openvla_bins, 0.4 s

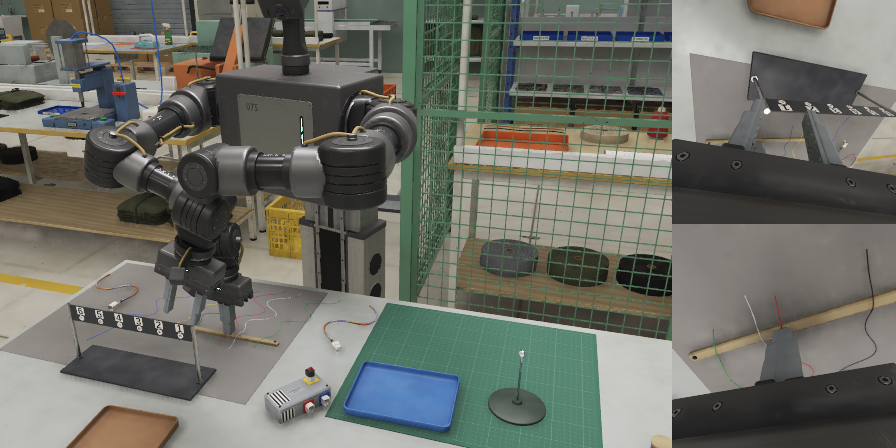R -232 223 1341, 3 92 38, -91 -14 40, 0. L -277 157 1114, -27 85 46, -91 -38 17, 44. Base. Camera 1537, -3 -92 -38

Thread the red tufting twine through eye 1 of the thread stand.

127 120 124 128 128 128 0 128 128 128 128 128 128 103 128 128 128
